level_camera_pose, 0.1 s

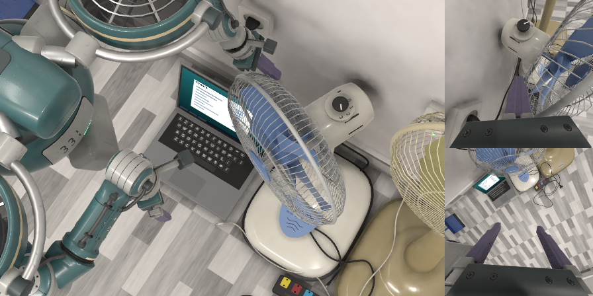R -193 1312 341, 5 99 10, 33 8 -94, 80. L 33 1573 691, 50 86 -10, -27 4 -96, 0. Camera 2172, -5 95 31, 100 6 0
R452828335505599510533508406080 L508893423550586490473504404000

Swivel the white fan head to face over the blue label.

L506894419549586488470504405000
